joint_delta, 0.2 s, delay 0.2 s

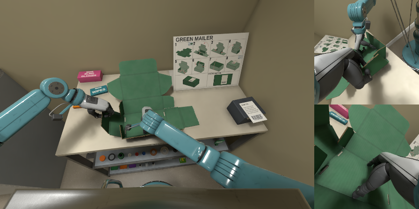R joints 27 -1 -57 83 -9 -71 62, 442 61 18, 0 14 -99, 100 1 0, 65, tips 15 -9 124, 15 100 126, 6 44 74. L joints 32 50 -38 100 85 -69 -54, 418 231 108, 0 0 -100, -17 99 0, 0, tips 17 -38 106, 19 -52 105, 6 -49 68. Torso joints 377. Base. Head 0 54. Camera 118 0 623, 58 0 -81, 0 -100 0

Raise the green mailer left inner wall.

R505489477493477467564501t499498499i499503499m500500500 L527484494455524466438500t503483489i503512491m500501499 B500500500
